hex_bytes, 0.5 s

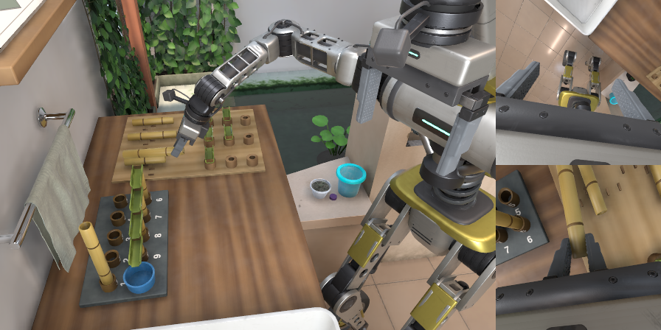R -204 650 860, -50 86 2, 6 1 100, 22. L 176 268 374, 0 100 0, -53 0 85, 110. Base. Camera 748, -1 64 77, 100 2 0

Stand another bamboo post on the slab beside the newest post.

80157043668D51DB54E7C800800800800800800000800800800
